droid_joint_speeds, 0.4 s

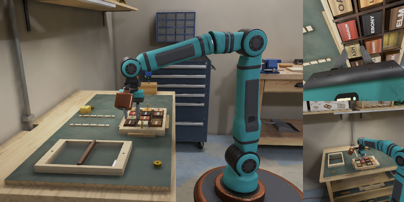R joints -14 -2 107 0 76 -75, 610 135 59, 0 0 -100, -100 2 0, 41. Base. Camera 443 1218 466, 7 -95 -29, -100 -7 -1

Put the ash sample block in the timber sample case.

[0.00, 0.00, 0.00, 0.00, 0.00, 0.00, 0.49, 0.000, 0.000, 0.000]
